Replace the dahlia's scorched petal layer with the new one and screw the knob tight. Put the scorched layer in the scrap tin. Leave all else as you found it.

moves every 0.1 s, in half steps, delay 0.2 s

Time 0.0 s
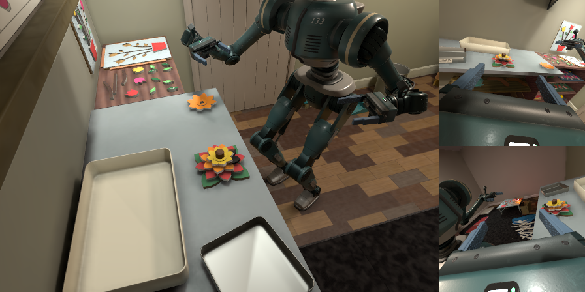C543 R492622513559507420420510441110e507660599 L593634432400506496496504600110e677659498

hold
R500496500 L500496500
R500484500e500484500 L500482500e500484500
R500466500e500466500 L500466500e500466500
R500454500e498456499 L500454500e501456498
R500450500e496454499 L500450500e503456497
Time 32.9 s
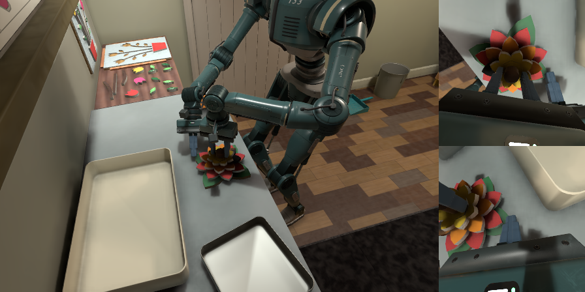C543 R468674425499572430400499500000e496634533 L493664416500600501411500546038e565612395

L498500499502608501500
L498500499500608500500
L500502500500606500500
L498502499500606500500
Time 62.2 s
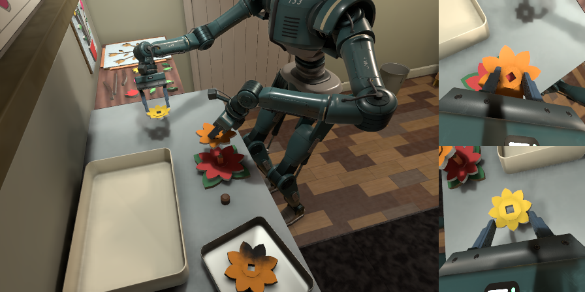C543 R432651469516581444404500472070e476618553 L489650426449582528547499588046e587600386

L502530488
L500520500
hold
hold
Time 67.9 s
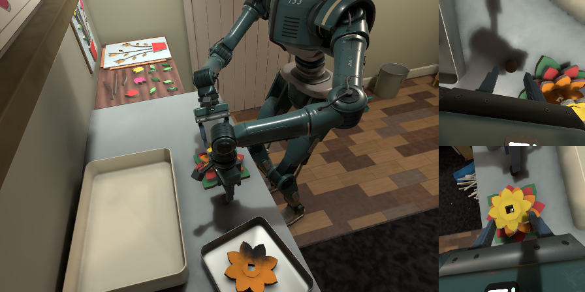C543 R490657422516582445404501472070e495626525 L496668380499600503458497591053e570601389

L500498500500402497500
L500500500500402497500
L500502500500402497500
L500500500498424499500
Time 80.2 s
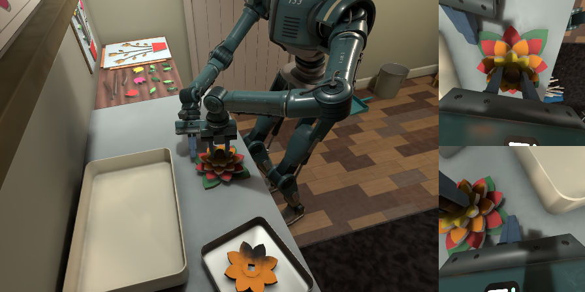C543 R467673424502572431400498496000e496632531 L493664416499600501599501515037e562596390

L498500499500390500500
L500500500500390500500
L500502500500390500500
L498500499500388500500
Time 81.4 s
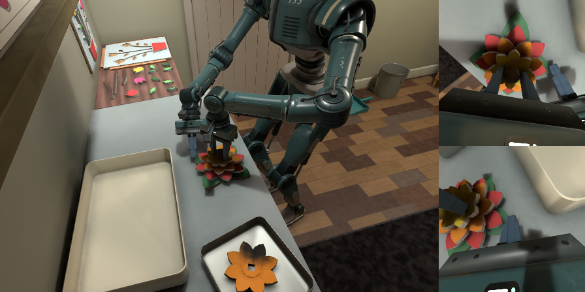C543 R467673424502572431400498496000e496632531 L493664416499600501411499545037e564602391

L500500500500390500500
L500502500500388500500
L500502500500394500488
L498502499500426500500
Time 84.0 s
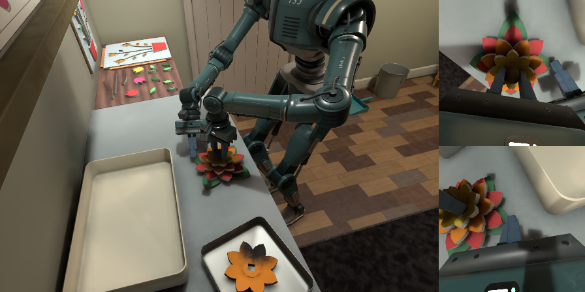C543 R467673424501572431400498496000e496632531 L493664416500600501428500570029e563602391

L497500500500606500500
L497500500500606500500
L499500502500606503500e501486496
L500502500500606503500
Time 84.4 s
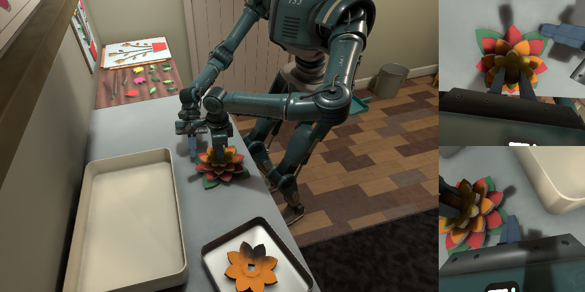C543 R467673424501572431400498496000e496632531 L492664416500600501500499600029e563600391

L498500499500606500500
L498500499500606500500
L498500499499604502500
L499500502500604503500
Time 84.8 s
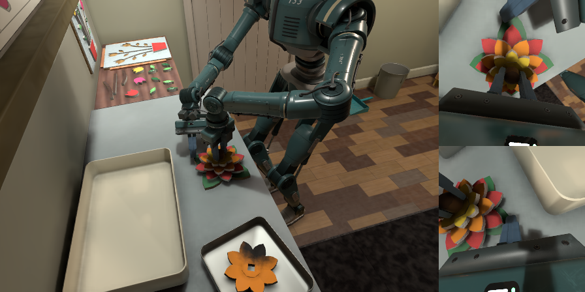C543 R467673424501572431400498496000e496632531 L492665416500600501572499570029e562598391

L497500500500606500500
L497500500499606502500
L498500499500606503500
L498500499502606501500
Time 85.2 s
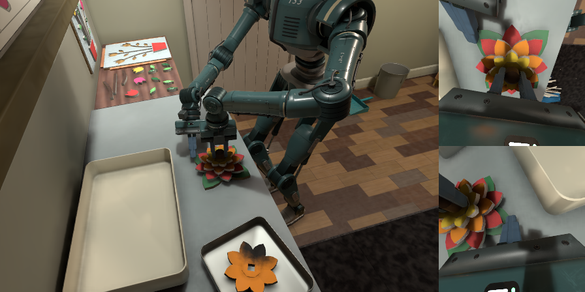C543 R467673424501572431400498496000e496632531 L492665416500600501600500498029e562596391

L497500500499606502500
L497500500500606503500
L499500502502606501500e498490499
L497500500502606501500
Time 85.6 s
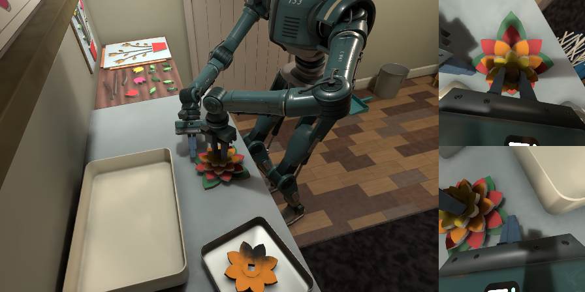C543 R467673424501572431400498496000e496632531 L493665416500600500568500427029e562595390

L497500500502598501510
L500500500500564503509
L501502498500526500500
L501502498500498500500
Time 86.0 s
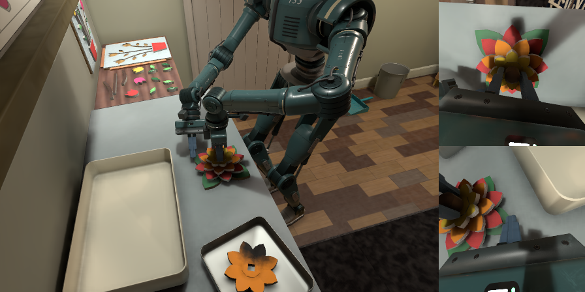C543 R467673424501572431400498496000e496632531 L492665416500600501501501400038e561593390

L500500500500478500500
L500500500500442500500
L498502499502406501500
L500502500502392501500
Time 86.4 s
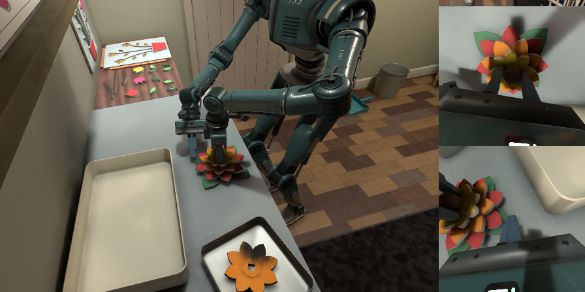C543 R467673424501572431400498496000e496632531 L492664416500600500509500400038e561593390

L500502500501390498500e500502500
L498500499501388498500
L498500499500388500500
L501500498500390500500
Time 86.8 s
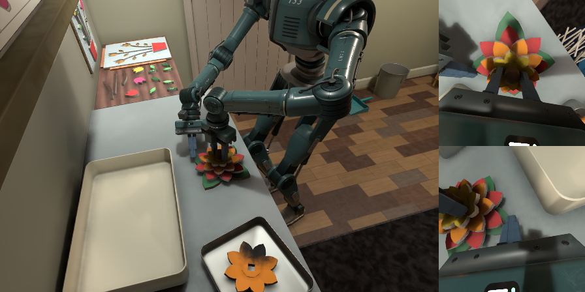C543 R467673424501572431400498496000e496632531 L492665416500600501578501437038e562595390

L500502500500390500500
L500502500500388500500
L500502500501388498500
L500500500501390498500
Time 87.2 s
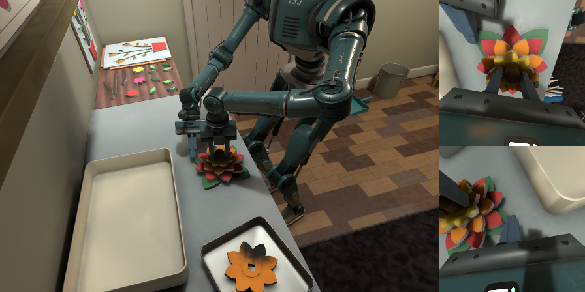C543 R467673424501572431400498496000e496632531 L492665416499600500599501516038e562596390

L500500500500390500500e503502500
L498500499500390500500
L498500499500388500500
L500502500500388500500
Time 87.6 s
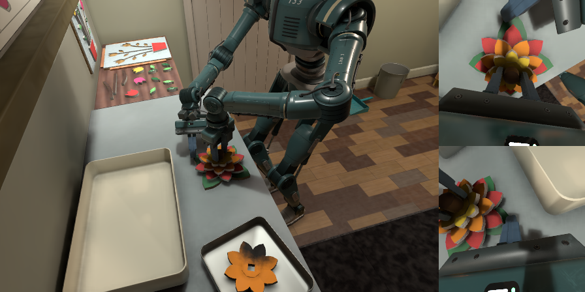C543 R467673424501572431400498496000e496632531 L493665416500600501554500584038e562598391

L500502500500390500500
L500500500500390500500
L498500499500390500500
L498502499500388500500
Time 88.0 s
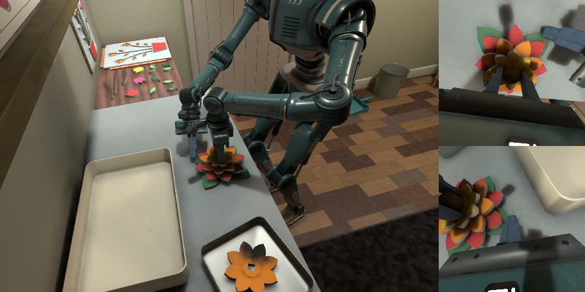C543 R467673424501572431400498496000e496632531 L492665416499600501474499596038e563600391

L500502500501388498500e502504501
L500500500501390498500
L500500500500390500500
L500502500500388500500
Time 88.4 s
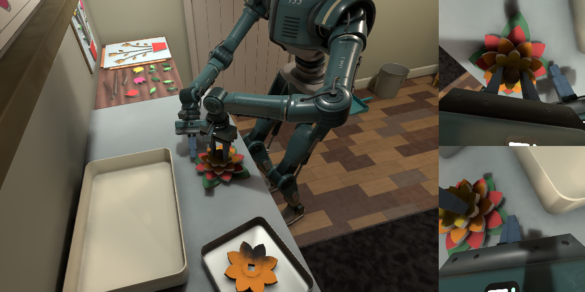C543 R467673424501572431400498496000e496632531 L492665416500600501411499545038e563602391

L498500499500388500500
L500502500501390498500
L500502500501396498488
L498500499500426500500
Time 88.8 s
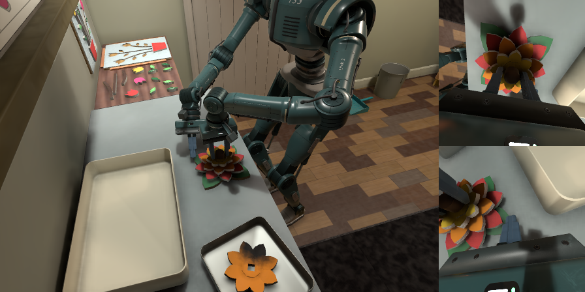C543 R467673424501572431400498496000e496632531 L492665416499600501407500463038e564604392

L500500500500460500500
L500500500500484500500
hold
hold
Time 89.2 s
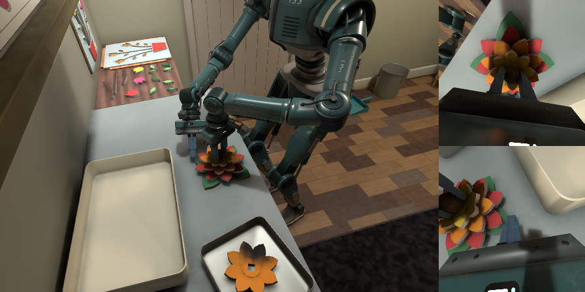C543 R467673424501572431400498496000e496632531 L492665416499600501434500425029e564606393

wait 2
L500500500500544500500
L500500500500588500500
L500500500500604500500
L498500499500606500500e497482495
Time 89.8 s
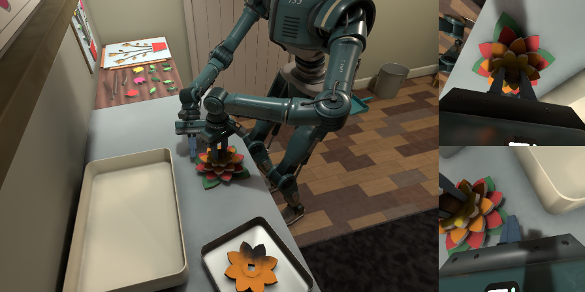C543 R467673424501572431400498496000e496632531 L492665416500600501419500441029e564606393

L498500499499606502500
L498500499499606502500
L498500499499606502500
L498500499499606502500
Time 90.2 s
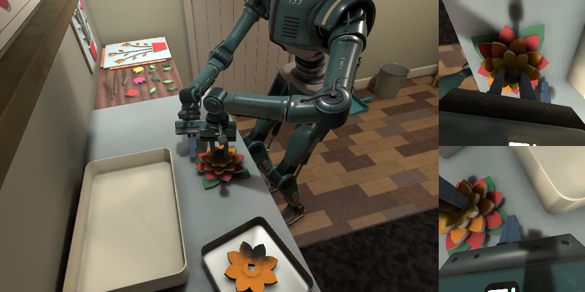C543 R467673424501572431400498496000e496632531 L493665416500600501401500517029e563603392

L498500499499606502500
L498500499500606503500
L498500499500604503500
L498500499500604503500
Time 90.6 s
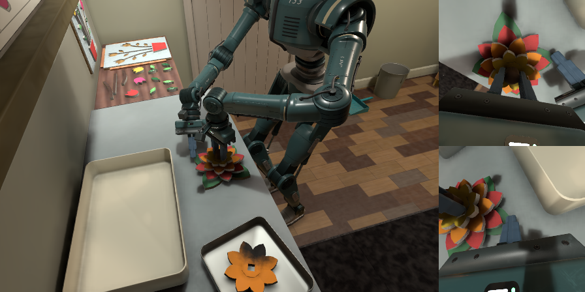C543 R467673424501572431400498496000e496632531 L493665416500600501444499583029e563601391

L498500499500606503500
L498500499502606501500
L498500499502606501500
L499500502502606501500
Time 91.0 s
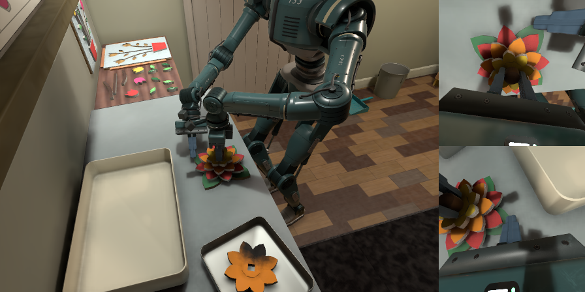C543 R467673424501572431400498496000e496632531 L492665416500600500519500598029e563599391

L499500502502606501500
L499500502502606501500e501484496
L499500502502606501500
L499500502502604501500
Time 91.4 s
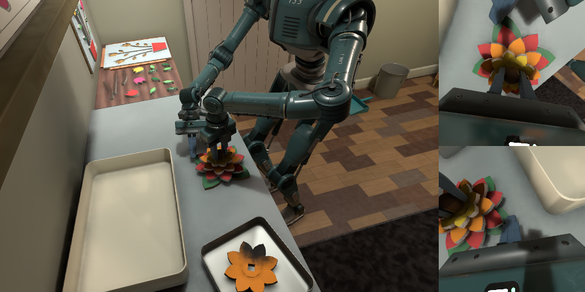C543 R467673424501572431400498496000e496632531 L492665415500600500578500563029e562598391

L499500502502606501500
L499500502502606501500
L499500502502606501500
L497500500500606500500
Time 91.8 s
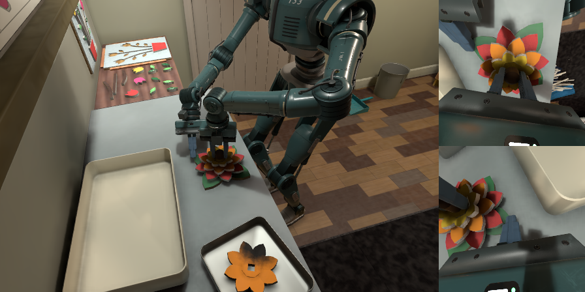C543 R467673424501572431400498496000e496632531 L493665416500600500598500478029e562596390

L497500500500606500500
L498500499502604501500
L498500499502604501500
L497500500500600500510
